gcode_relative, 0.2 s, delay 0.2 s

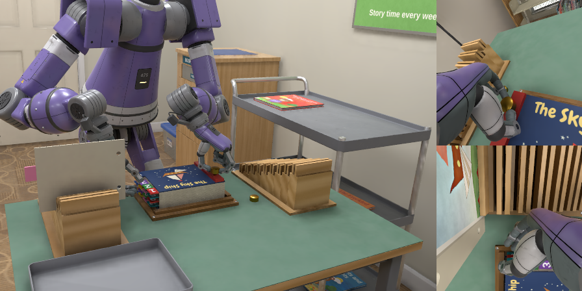R 392 -256 92, 66 57 -50, -38 -32 -87, 27, tips 15 26 124, 21 68 125, 4 68 125, -12 69 122. L 426 -16 78, 0 1 -100, -85 -53 0, 11, tips 18 -28 107, 18 -65 108, 6 -45 63, -10 -43 56. Base. Camera 1275 -801 538, -70 65 -31, 67 74 4

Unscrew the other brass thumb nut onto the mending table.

T1 G91 G1 X0.0 Y0.0 Z0.0 A0.0 B0.0 C0.0 S27.8
T2 G91 G1 X4.7 Y3.6 Z8.5 A0.0 B0.0 C-4.2 S0.0
